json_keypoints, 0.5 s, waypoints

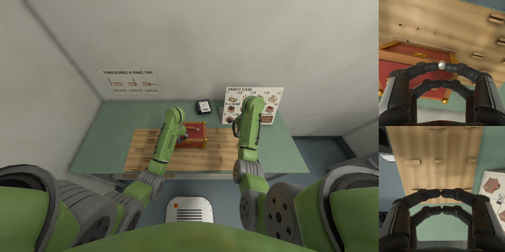R 515 -299 187, 0 0 -100, 100 1 0, 0, tips 19 -9 129, 18 6 129, -18 7 129, -18 -8 129. L 486 68 169, 9 1 -100, -18 98 -1, 8, tips 18 11 130, 18 -13 130, -18 -6 130, -18 6 130. Base. Head 0 56. Camera 105 -1 874, 56 0 -83, 0 -100 0
{"right": {"points": [515.3, -298.7, 307.2, 505.1, -299.0, 187.2, 525.1, -298.9, 187.2], "thumb": [18.7, -9.2, 129.3], "index": [18.4, 6.3, 128.7], "middle": [-18.4, 7.3, 128.6], "ring": [-18.4, -8.0, 128.6]}, "left": {"points": [475.8, 66.8, 288.4, 483.5, 81.8, 168.8, 488.6, 54.4, 168.9], "thumb": [18.2, 11.2, 130.3], "index": [18.4, -12.7, 130.5], "middle": [-18.4, -5.8, 130.0], "ring": [-18.4, 5.6, 130.2]}, "base": [0.0, 0.0, 0.000], "head": [0.001, 0.978]}

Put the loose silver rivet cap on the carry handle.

{"right": {"points": [515.6, -299.0, 306.9, 505.3, -299.2, 187.0, 525.3, -299.1, 186.9], "thumb": [18.8, -7.6, 128.4], "index": [18.4, 3.5, 126.8], "middle": [-18.4, 3.9, 127.4], "ring": [-18.4, -5.4, 126.9]}, "left": {"points": [534.0, 65.8, 309.9, 529.7, 80.2, 190.4, 547.9, 71.9, 190.5], "thumb": [18.2, 4.7, 127.0], "index": [18.4, -1.6, 124.9], "middle": [-18.4, 3.8, 124.7], "ring": [-18.4, -3.6, 124.8]}, "base": [-0.3, -0.5, 0.000], "head": [0.003, 0.978]}
